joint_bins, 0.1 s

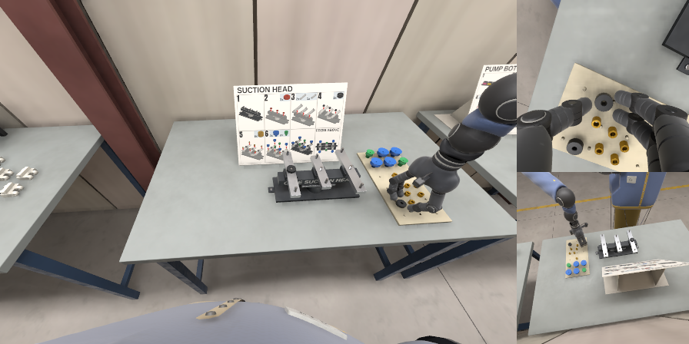R joints 128 66 -132 132 -76 6 116, 540 -417 43, 0 -1 -100, 83 56 0, 31, tips 0 -28 176, 15 26 178, -15 26 178. Torso joints 613. Base. Camera 131 5 576, 65 11 -75, 16 -99 -1

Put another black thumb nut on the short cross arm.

127 128 128 128 129 127 128 52 128 128 128 128 128 128 128 128 128 128 128 128 128
